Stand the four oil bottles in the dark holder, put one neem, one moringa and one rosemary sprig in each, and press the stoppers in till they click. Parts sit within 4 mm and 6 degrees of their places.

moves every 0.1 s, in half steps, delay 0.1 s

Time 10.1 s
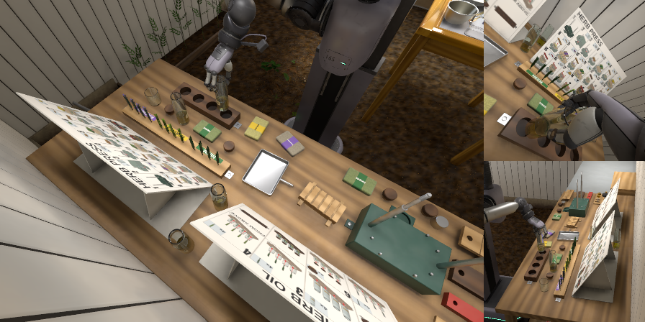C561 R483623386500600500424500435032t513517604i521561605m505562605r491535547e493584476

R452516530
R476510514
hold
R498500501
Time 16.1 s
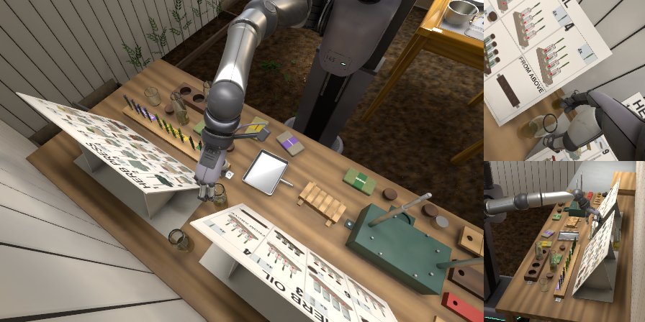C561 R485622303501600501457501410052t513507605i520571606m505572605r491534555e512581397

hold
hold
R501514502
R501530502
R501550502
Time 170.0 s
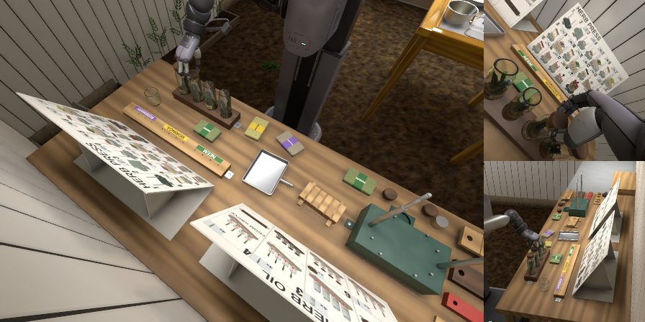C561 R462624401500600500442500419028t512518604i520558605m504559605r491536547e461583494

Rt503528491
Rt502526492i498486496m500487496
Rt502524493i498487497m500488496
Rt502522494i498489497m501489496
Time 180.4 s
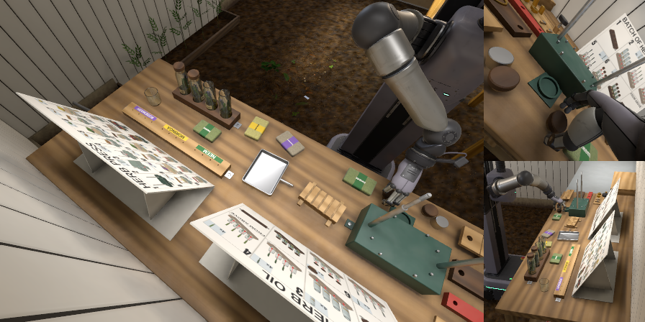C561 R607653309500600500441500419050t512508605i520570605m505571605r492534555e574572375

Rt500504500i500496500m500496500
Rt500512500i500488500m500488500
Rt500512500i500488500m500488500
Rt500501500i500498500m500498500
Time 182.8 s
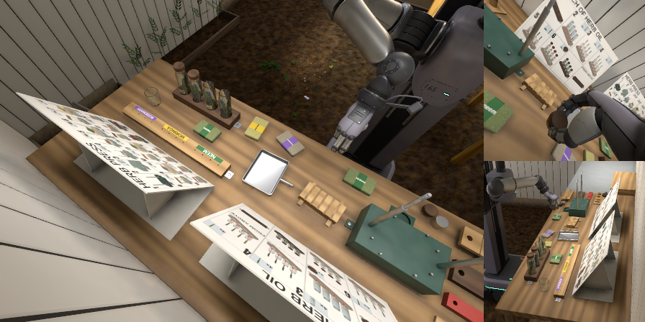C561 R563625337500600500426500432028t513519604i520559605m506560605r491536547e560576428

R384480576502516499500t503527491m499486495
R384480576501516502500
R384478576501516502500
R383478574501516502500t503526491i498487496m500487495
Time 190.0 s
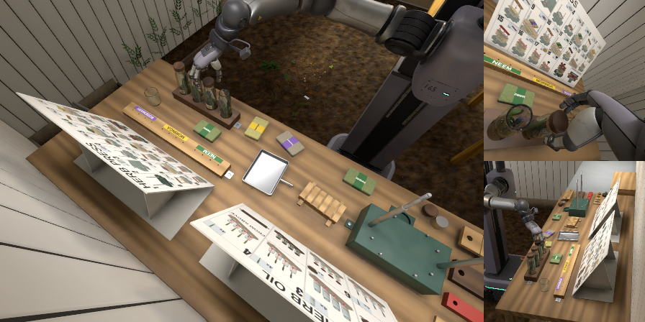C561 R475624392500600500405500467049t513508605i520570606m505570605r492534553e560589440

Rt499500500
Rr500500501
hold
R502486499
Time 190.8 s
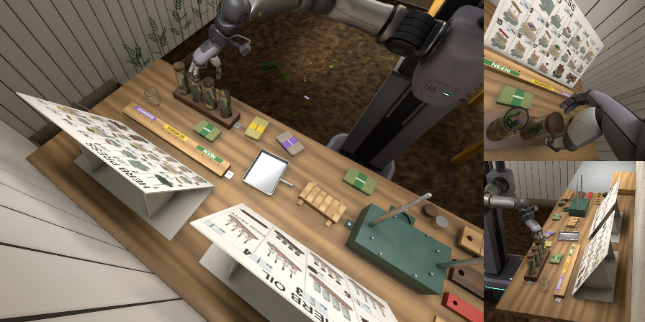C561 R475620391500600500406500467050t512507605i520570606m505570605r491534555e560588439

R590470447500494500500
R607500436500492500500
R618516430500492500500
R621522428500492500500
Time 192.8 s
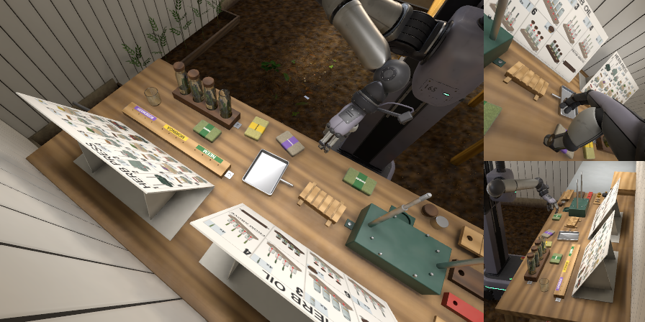C561 R566631336499600500414499449050t512508605i520570606m505570605r491534555e561572419

R621526428e533472370
R621524428499492498500
R621526428499492498500
R623524426499490498500
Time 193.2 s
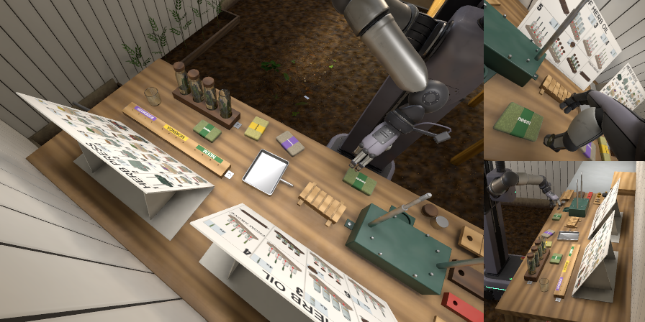C561 R585635324499600501416500445050t512508605i520570606m505570605r491534555e566566397

R623526426500492500500
R622526429500492500500
R622526429500492500500
R621524430499492498500
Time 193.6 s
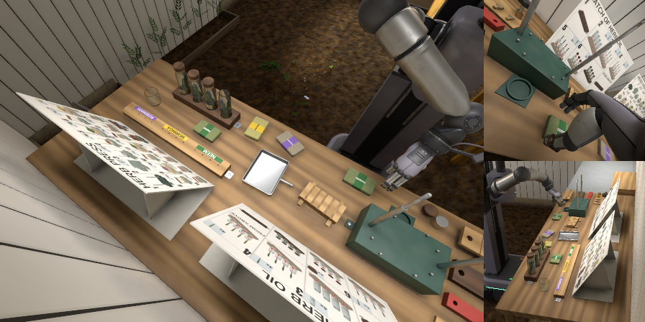C561 R605640312499600501419500442050t512508605i520570606m505570605r491534555e577565377

R620524429499490498500
R604528438
R583532453e561536442
R553528471
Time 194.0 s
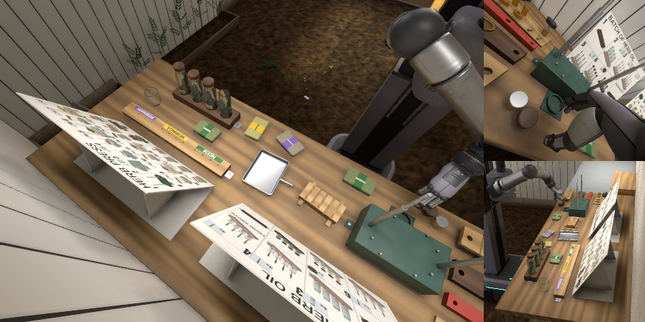C561 R624644301500600501422500438050t512508605i520570606m505570605r491534555e591569361

R527518486497498500500
hold
hold
hold
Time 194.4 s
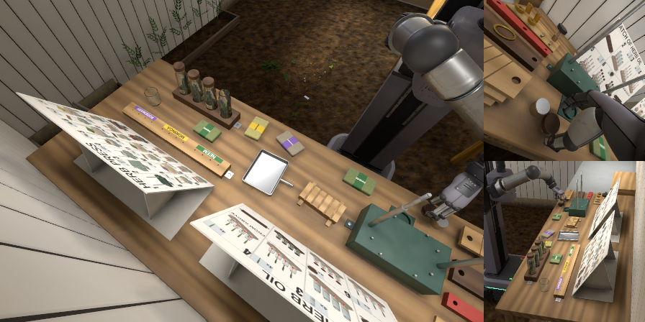C561 R631648297500600500422500437050t512508605i520570606m505570605r491534555e596573356

hold
hold
R498498501
hold
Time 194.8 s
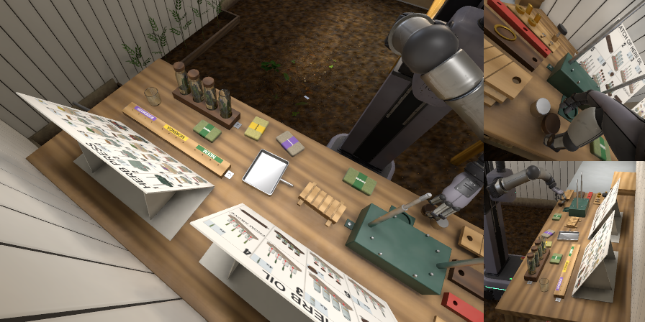C561 R631648297500600500423500437050t512508605i520570606m505570605r491534555e596573356

hold
hold
R498512501
R498522501
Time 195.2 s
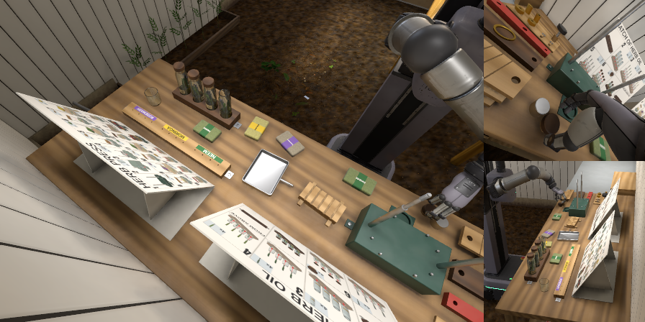C561 R631648297500600500423500437050t512508605i520570606m505570605r491534555e596573357

R501530502
R501528502
R501520502
hold
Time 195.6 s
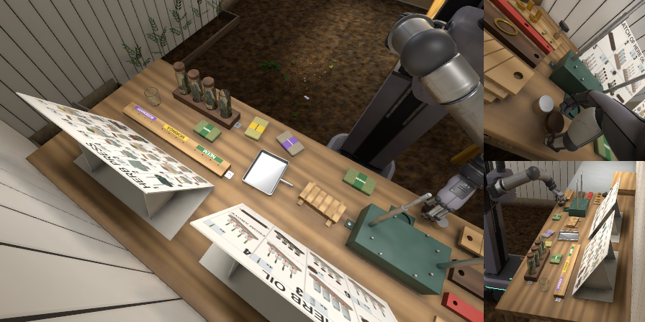C561 R631652297500600500423500437050t512508605i520570606m505570605r491534555e596574356

hold
hold
hold
Rt500508500i500492500m500492500
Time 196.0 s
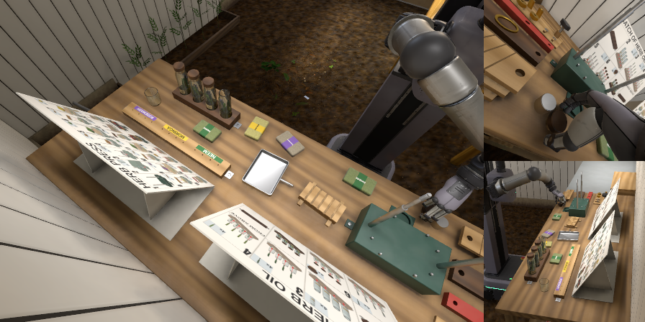C561 R630653297500600500423500437050t512508605i520570606m505570605r491534555e596575355

Rt500512500i500489500m500488500
Rt500512500i500488500m500488500
Rt500504500i500494500m500495500
Rt501504499i499497499m500498499
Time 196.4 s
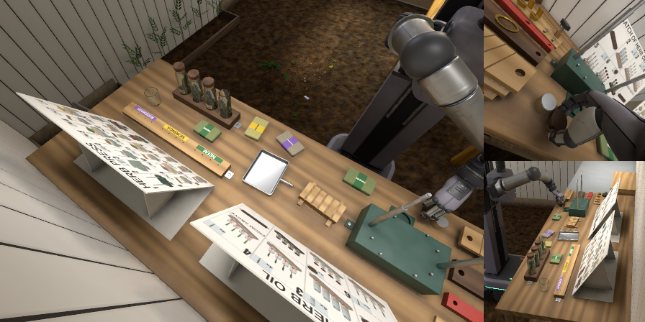C561 R630653297500600500423500437032t512516605i520561606m505560605r491534555e596575355

Rt502518495i499492497m499493497r500500498
Rt503530490i498486496m499487495
Rt503532488i498484495m499486494r500500497
R500488500t503532488i498482495m500484494
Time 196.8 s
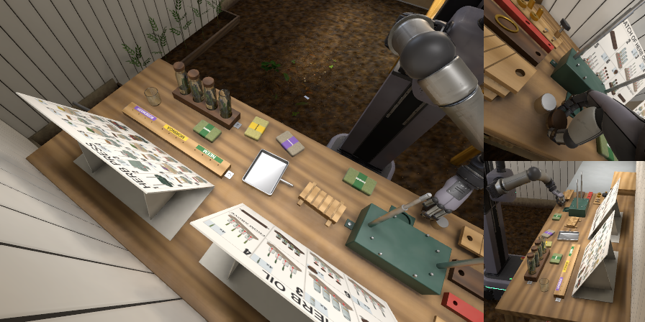C561 R630653297500600500423500437029t513518604i520560605m505559605r491534554e596575355

R500466500r500500498
R494434505r500500498
R480406513t502530488r500500498
R458398528t502528490i498485495m500486495r500500498
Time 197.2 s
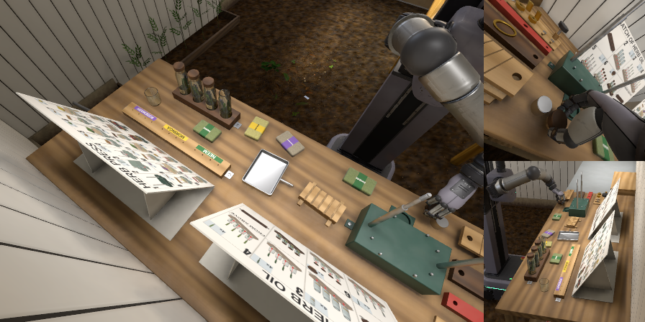C561 R630649297500600500423500437028t513518604i521559605m505559605r491534551e595573357

R431408544500502500500t502524492i498486496m500488496r500501498
R408430557501504502500t502522493i498488497m500489496r500501498
R394452566t502521494i498489497r500501498
R386470569503504500500t502520495m499490497
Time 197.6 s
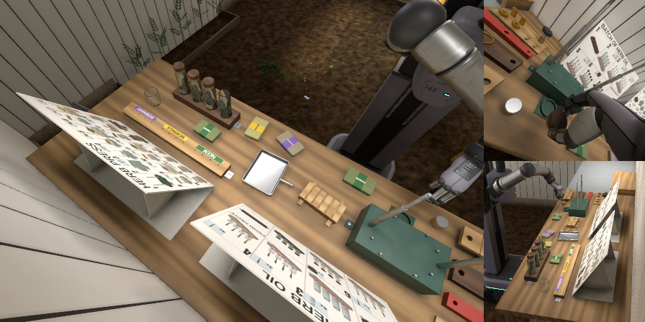C561 R620634303500600499422500437028t512518604i521559605m506559605r491535549e587564367

R385480570502504499500r500501499e418500605
R383484571500506500500t502522494r500501499e421510610
R383484571t502524493i498488497m500489496
R384484573501506502500t503526492i498487497m500488496
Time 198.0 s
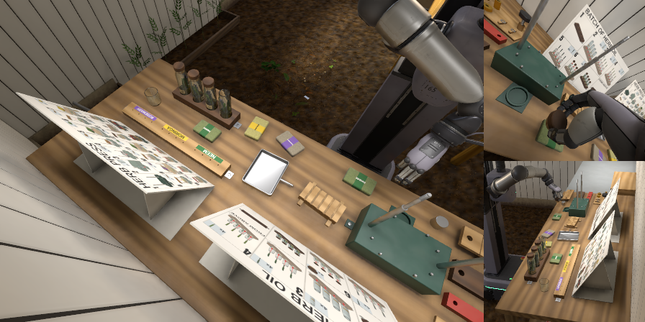C561 R601629314500600500421500439028t512518604i521559605m505559605r491536547e573563385

R384484573t503528491i498486496m500487495
R383484571501504502500
R383484571500504500500t503527491
R383484571500504500500
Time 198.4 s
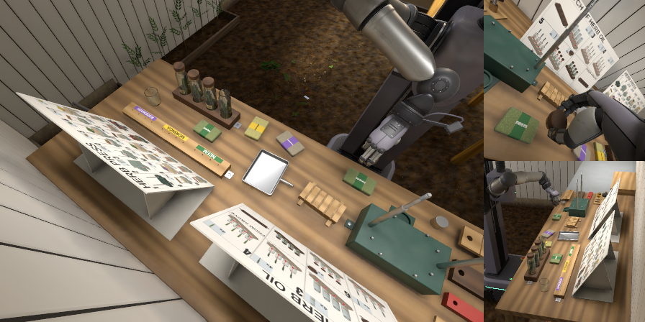C561 R581627326500600500419500441028t512518604i521559605m505559605r491536547e564567405

R383484571501506502500t503526492m499488496
R383484571
R385484570501506502500t503524493i497487497
R383484571
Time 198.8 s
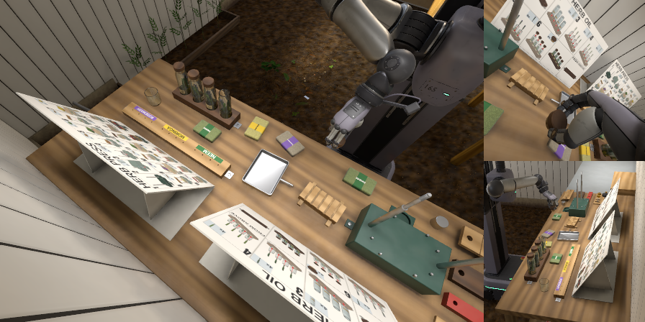C561 R562624338500600500418500443028t512518604i521558605m505559605r491536547e560575425

R383486571500504500500t502523493i498488497m500489496
R383486571500504500500m500490497
R383484571501504502500t501522494
R383484571501506502500t501521494i498489497
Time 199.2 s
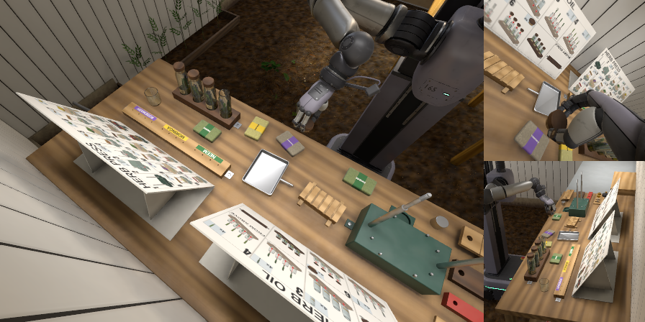C561 R542622350500600500416500445028t513518604i520559606m505559605r491536547e560586439

R383484571
R383484571t502520495m500491497
R383484571501504502500
R385484570501506502500t501521494m500490496
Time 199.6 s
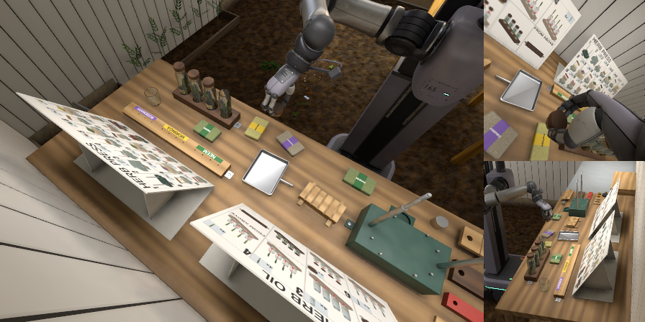C561 R522619362500600500415500447029t512518604i520559606m505559605r491536547e562593445

R385484570
R386486569500506500500t502523493
R391488568t502525492i499487496m500489496
R405494560501504502500t502526492m500488496
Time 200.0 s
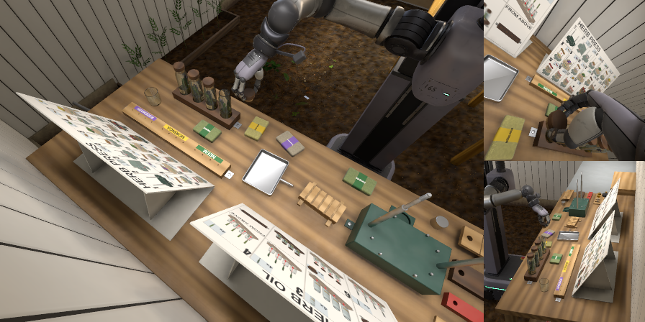C561 R503617373500600500414501449028t512518604i520559606m505559605r491536547e562594446

R425502546
R448506531500502503500i498487496
hold
Rt502524493m500489496
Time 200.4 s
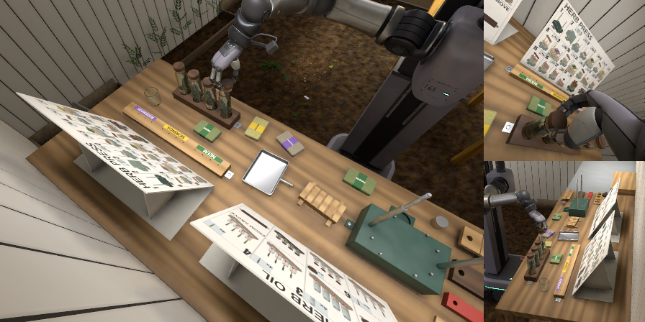C561 R489617382500600500413501451028t512518604i520558605m505559605r491536547e561591444

hold
hold
hold
hold
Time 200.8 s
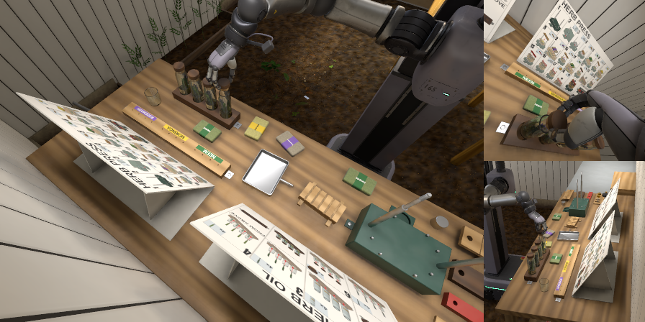C561 R487617383500600500413500451028t512518604i520558605m505559605r491536547e561591444

hold
R504498499
hold
hold
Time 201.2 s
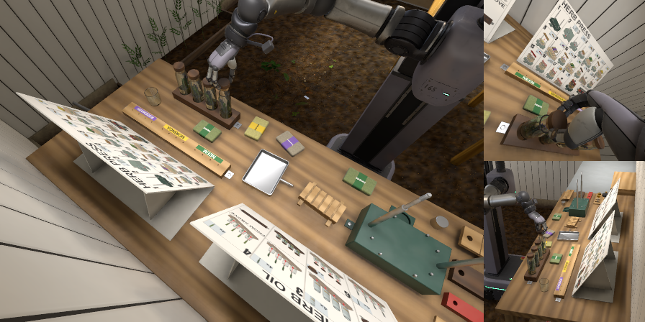C561 R488617383500600500413500451028t512518604i520558605m505559605r491536547e561592444

hold
R500508497
R499516496
R499520496
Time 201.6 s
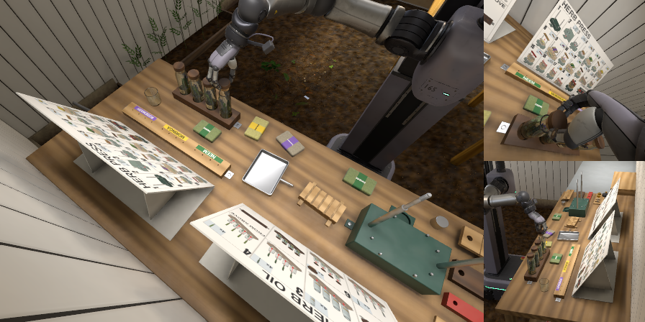C561 R488618383500600500413500451028t512518604i520558605m505559605r491536547e561592444

R500520497
R502518499
R502516499
R502510499
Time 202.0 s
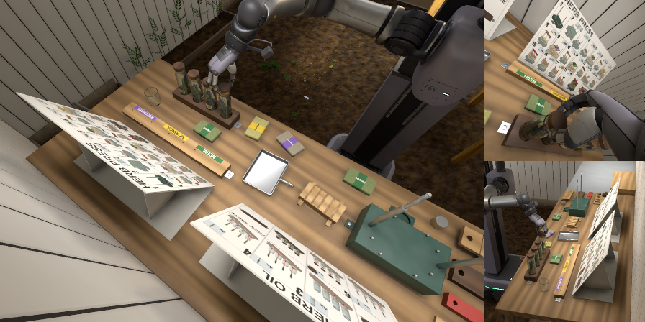C561 R487621382500600500413500451028t512518604i520558605m505559605r491536547e561592444

hold
hold
hold
R503506500
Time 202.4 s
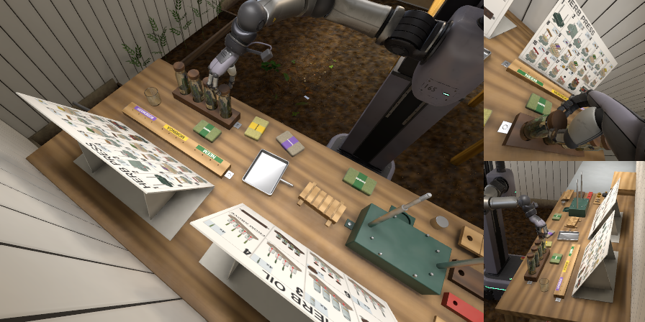C561 R487623382500600500413500451028t512518604i520558605m505559605r491536547e561593444

R503514500
R503520500
R502520499
R502520499
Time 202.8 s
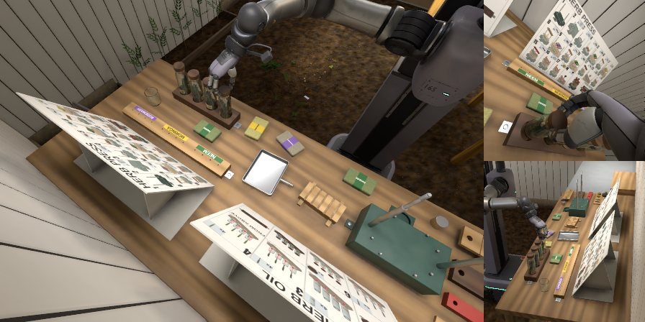C561 R487624382499600500413499451028t512518604i520558605m505558605r491536547e561594445

R500520500
Rt503526492m501488496
hold
R500508500t503527491i498487496
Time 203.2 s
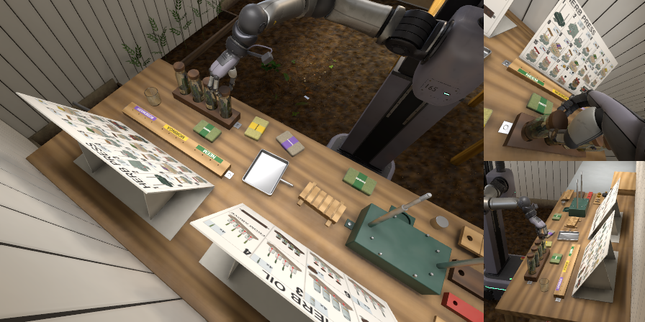C561 R487624382499600499413499451028t511518604i520558605m505558605r491536547e561594445

R500500500
R500488500
R502480499
R504478499
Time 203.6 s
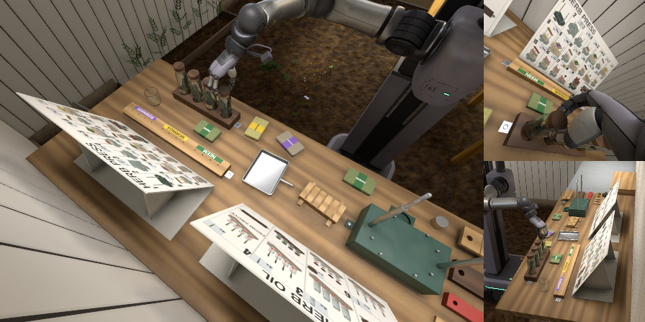C561 R487624382500600500413500451028t512518604i520559605m506559605r491536547e561593444

Rt503526492
hold
R502494499t503525493i498487497
hold
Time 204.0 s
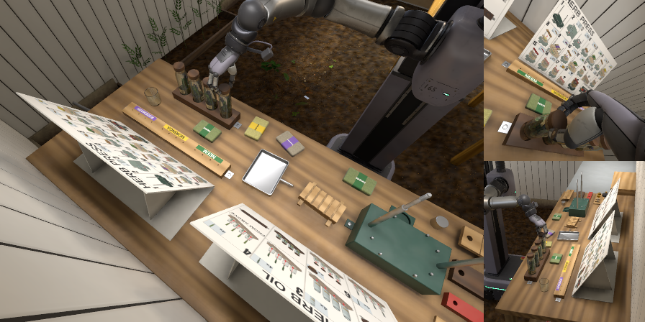C561 R487622382500600500413500451028t512518604i520559605m506559605r491536547e561593444

Rt503523493i498488497m499489496
Rt503522494
R503500500t503521494i498489497m499490496
R503506500t502521494
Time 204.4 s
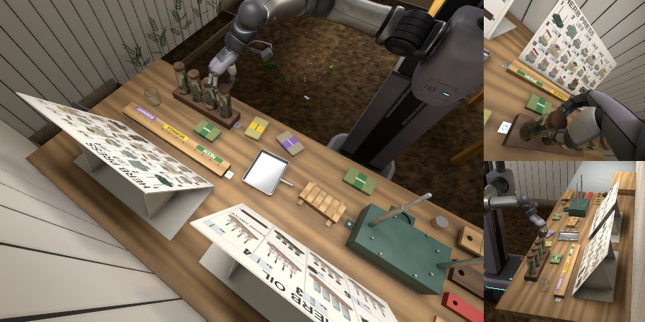C561 R487622382500600500413500451029t513518604i520559605m506559605r491536547e561593444

R503512500t502522494
R502514499t502523493i498488497m500489496
R502512499t502524493
Ri499487497
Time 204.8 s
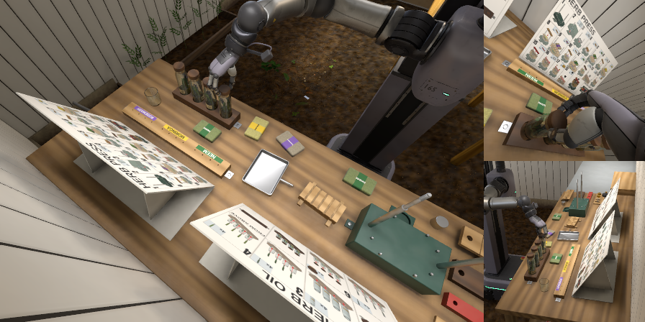C561 R487624382500600500413500451029t513518604i520559605m505559605r491536547e561593444

hold
hold
hold
Rt500512497i499494498m500494498
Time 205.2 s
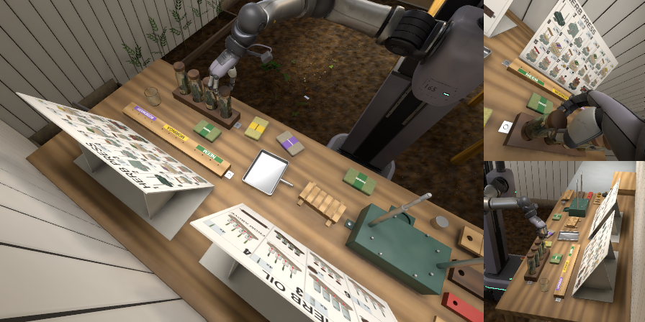C561 R487624382500600500413500451028t513518604i520559606m506559605r491536547e561593444

Rt501500500i499500500m500499500
Rt500499500i500502500m500501500
Rt500498500i500503500m500503500
Rt500497500i500504500m500504500
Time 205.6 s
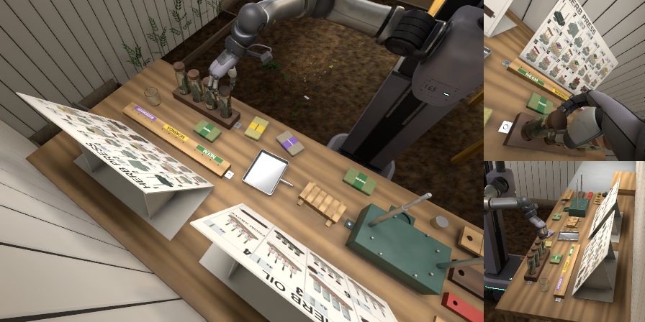C561 R487624382500600500413500451032t513515605i520560606m505559605r491536547e561593444

Rt500493500i500508500m500508500r500499502
Rt500487500i500514500m500515500r500498505
Rt500490500m500512500r500498505
Rr500499505
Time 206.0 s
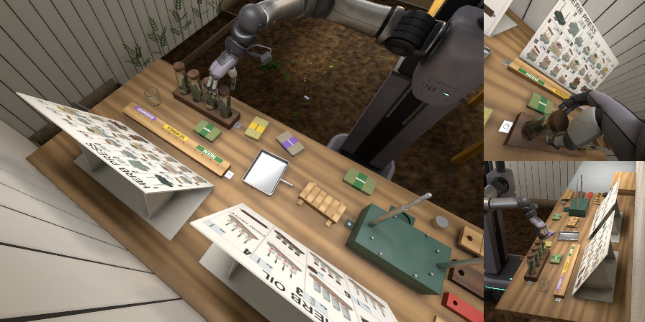C561 R487625382500600500413500451053t513506605i520572606m506572605r491534550e561594444

Rr500500504
hold
hold
Rr500500501
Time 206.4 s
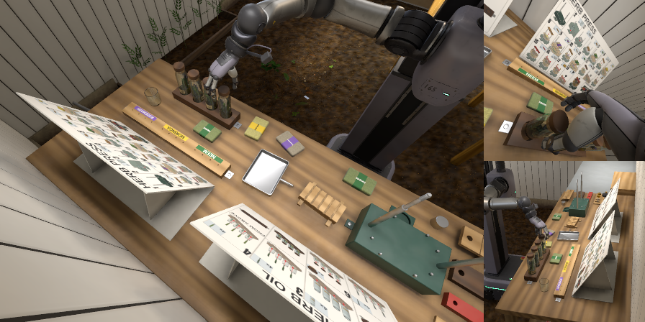C561 R487625382500600500413500451061t513502605i520576606m506576605r491534555e561594444

hold
R502486499
R502466499
R502434499
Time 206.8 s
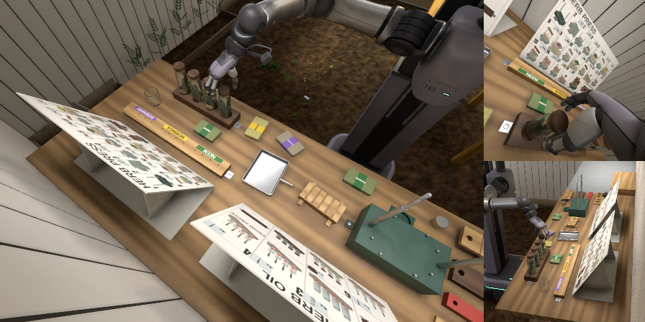C561 R487624382500600500413500451061t513502604i520576606m506576605r491534555e561593444

R502402499
R504380499e497456474
R506368501e496448465
R513390510
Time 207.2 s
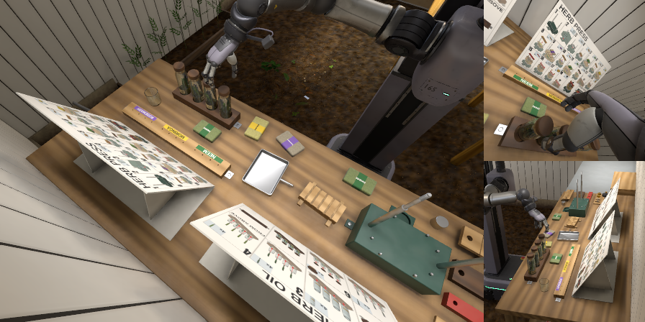C561 R487611382500600500413500451061t513502605i520576606m506576605r491534555e561588442

R523432526
R528482536
R526520533
R517532522
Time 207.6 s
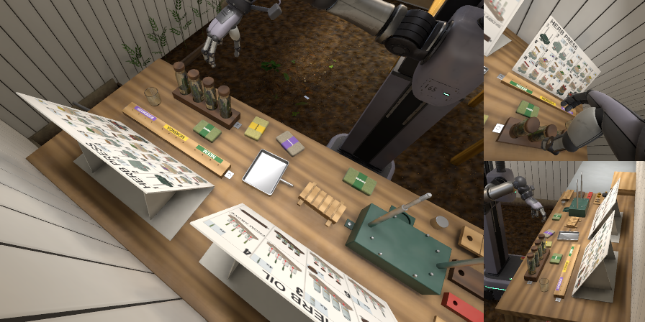C561 R490598385500600500413500451061t513502605i520576606m506576605r491534555e561585441

R509524508
hold
hold
R503500500
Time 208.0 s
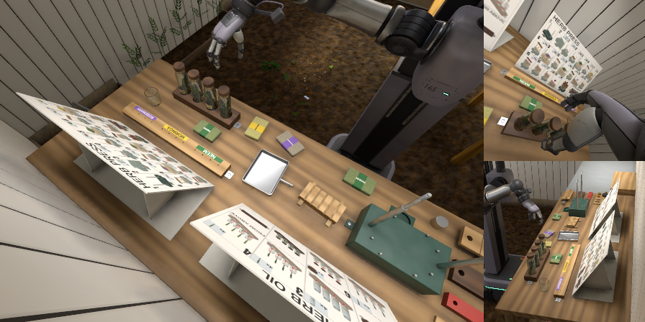C561 R492602388500600500413500451061t513502605i520576606m506576605r491534555e562590445

hold
hold
hold
hold
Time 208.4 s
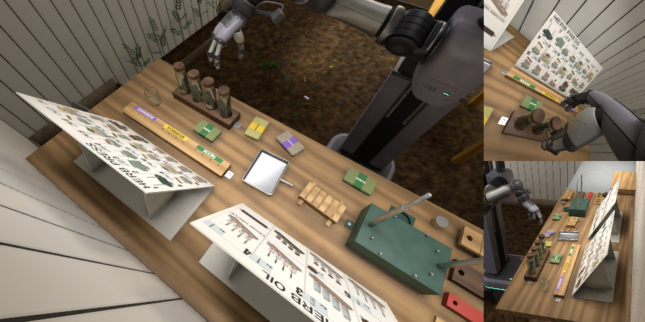C561 R492602388500600500413500451061t513502605i520576606m506576605r491534555e562590445

hold
hold
hold
hold
